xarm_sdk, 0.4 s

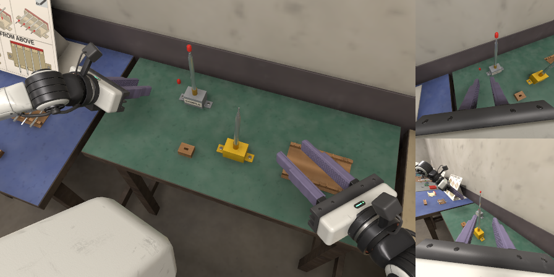R 467 -178 256, 66 69 -31, 71 -71 -6, 45. L 586 215 173, 67 -22 -71, -31 -95 0, 32. Camera 174 -123 797, 45 18 -87, 31 -95 -4
right.set_servo_cartesian([466.8, -178.3, 255.8, -168.8, -71.6, 34.3])
right.set_gripper_position(302)
left.set_servo_cartesian([585.7, 214.9, 173.1, 180.0, -45.0, -18.0])
left.set_gripper_position(212)

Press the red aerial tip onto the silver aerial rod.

right.set_servo_cartesian([455.8, -191.7, 255.5, -177.8, -78.7, 47.1])
left.set_servo_cartesian([585.6, 215.0, 172.9, 180.1, -45.0, -18.0])
